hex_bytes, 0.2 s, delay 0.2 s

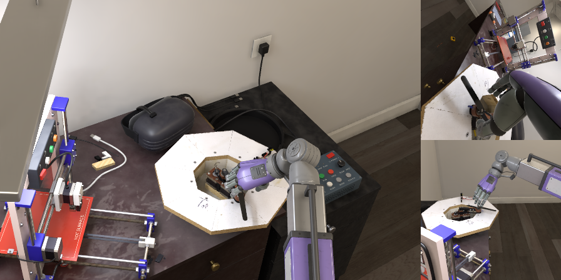R 205 1280 1125, -7 91 40, -97 3 -24, 59, tips 15 9 122, 21 83 123, 4 85 123, -12 86 120, -28 86 105. Camera 1441, 6 70 71, 100 -9 0

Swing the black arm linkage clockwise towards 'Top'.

8058028DE8008008008F980E8607F480078F7FF8007DF7F38007D38008037DA80A
